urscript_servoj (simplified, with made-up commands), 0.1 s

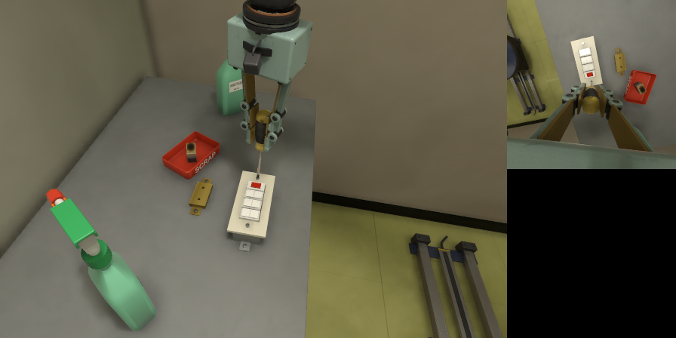R joints 20 59 68 0 53 90, 948 -341 203, -1 0 -100, 94 -35 -1, 31. Torso joints 205. Base. Camera 904 151 631, 7 -67 -74, -98 -17 5
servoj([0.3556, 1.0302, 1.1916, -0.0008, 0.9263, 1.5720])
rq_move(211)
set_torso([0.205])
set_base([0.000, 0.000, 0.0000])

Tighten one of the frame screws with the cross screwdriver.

servoj([0.3566, 1.0320, 1.1882, 0.0019, 0.9273, 1.9184])
rq_move(255)
set_base([0.000, 0.000, 0.0001])
